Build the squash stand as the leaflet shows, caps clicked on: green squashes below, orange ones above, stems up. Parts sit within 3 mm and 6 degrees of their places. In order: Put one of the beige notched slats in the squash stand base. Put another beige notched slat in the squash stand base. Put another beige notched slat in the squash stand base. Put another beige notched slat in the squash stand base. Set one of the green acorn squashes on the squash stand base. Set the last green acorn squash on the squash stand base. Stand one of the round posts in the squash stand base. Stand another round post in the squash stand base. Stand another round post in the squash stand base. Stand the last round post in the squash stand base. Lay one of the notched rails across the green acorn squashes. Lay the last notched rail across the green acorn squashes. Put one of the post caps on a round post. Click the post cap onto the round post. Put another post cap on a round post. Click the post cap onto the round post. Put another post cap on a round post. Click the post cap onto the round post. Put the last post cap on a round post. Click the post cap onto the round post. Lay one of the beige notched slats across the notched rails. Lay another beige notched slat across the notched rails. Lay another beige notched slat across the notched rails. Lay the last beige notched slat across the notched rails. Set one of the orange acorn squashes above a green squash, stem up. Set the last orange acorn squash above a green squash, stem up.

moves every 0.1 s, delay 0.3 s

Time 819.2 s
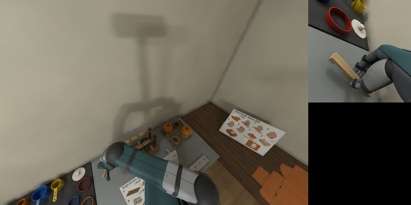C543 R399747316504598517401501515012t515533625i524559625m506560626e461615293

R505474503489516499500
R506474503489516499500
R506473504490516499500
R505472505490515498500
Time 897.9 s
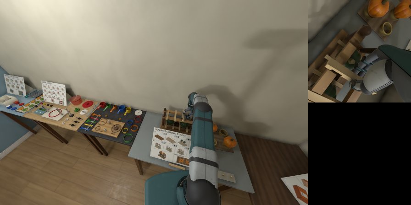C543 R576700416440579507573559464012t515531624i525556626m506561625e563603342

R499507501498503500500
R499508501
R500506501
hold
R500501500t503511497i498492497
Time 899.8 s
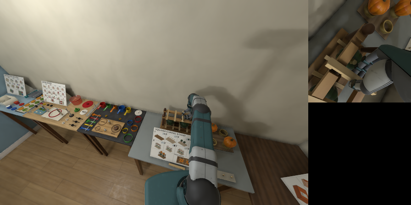C543 R576704416440579508572558462012t516531624i525556626m506560625e563607342

Rt500495500i500505500m500505500
Rt500493500i500513499m500507500
Rt500495500i500510500
Rt499500500i500506500m500502500
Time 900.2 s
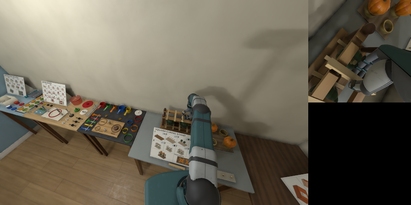C543 R576704416440579508572558462016t516529625i524558626m506562625e563607342

hold
Ri499499500
R499499500t500501500
R497500501
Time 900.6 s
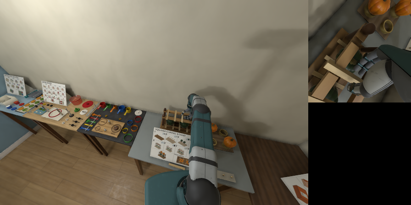C543 R576704416440579508572558462029t515525625i524569626m506568625e563607342

R495500501500499500500
R495501501
R496500501500499500500
R497501501500499500500
R497500501
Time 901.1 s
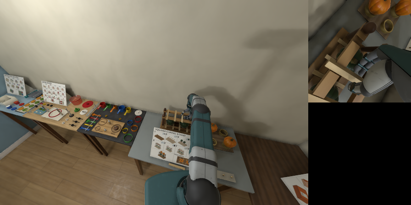C543 R575704416440579507572558462028t515525625i523568626m506568625e563607343

R497500501
R499500501
R503500499
R506499498500501500500
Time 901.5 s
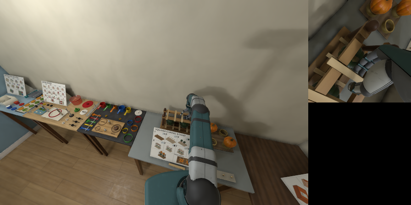C543 R573704417440579507572558463028t515525625i523568626m506568625e562607343

hold
hold
R500500500
hold
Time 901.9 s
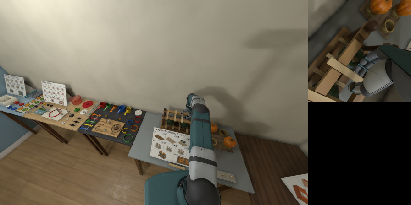C543 R574704416440579507572558462028t515525625i523568626m506568625e562607343

R500499500
R501494500
R501489500
R501482499
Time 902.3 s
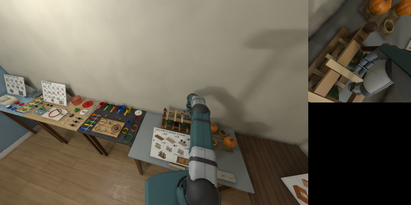C543 R575704416440579507572558462028t515525625i523568626m506568625e562607343

R500476499
R499476496503497500500
R496479491505494500500t500495500i500505500m500506500
R494480483507490499500t500494500i500506500
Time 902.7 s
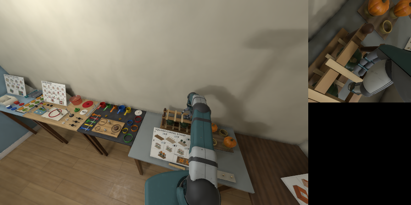C543 R575700416440579507572558462028t515526625i523568626m506568625e562604342

R491479476508488499500t500495500
R490479471509487499500t500491500i500509500m500508500
R489480469509487498500m500507500
R489483469509487498500
